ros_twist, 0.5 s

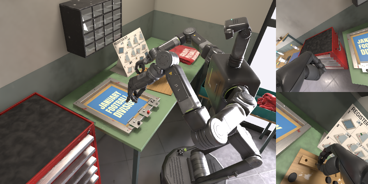R 483 -458 74, 0 0 -100, 85 -52 -1, 10, tips 15 35 124, 24 61 125, 7 60 125, -10 41 57, -22 41 51. L 504 247 401, 0 0 -100, -100 0 0, 0, tips 13 -49 121, 21 -45 123, 5 -50 125, -12 -51 122, -28 -88 110. Base. Camera 515 948 975, -1 -79 -61, -100 -2 5

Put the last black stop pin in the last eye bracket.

right_twist: {linear: {x: -0.020, y: 0.176, z: 0.095}, angular: {x: 0.00, y: 0.00, z: 0.00}}
right_gripper: {position: 0.000}
right_thumb: {thumb_x: 0.000, thumb_y: 0.003, thumb_z: -0.001}
right_index: {index_x: 0.000, index_y: 0.000, index_z: 0.000}
right_middle: {middle_x: 0.000, middle_y: 0.000, middle_z: 0.000}
right_ring: {ring_x: 0.000, ring_y: 0.000, ring_z: 0.000}
right_little: {little_x: -0.001, little_y: 0.002, little_z: 0.000}
left_twist: {linear: {x: -0.001, y: -0.001, z: 0.001}, angular: {x: 0.00, y: 0.00, z: 0.00}}
left_gripper: {position: 0.001}
left_thumb: {thumb_x: 0.000, thumb_y: 0.000, thumb_z: 0.000}
left_index: {index_x: 0.000, index_y: 0.000, index_z: 0.000}
left_middle: {middle_x: 0.000, middle_y: 0.000, middle_z: 0.000}
left_ring: {ring_x: 0.000, ring_y: 0.000, ring_z: 0.000}
left_little: {little_x: 0.000, little_y: 0.000, little_z: 0.000}
cmd_vel: {linear: {x: 0.000, y: 0.000}, angular: {z: 0.000}}
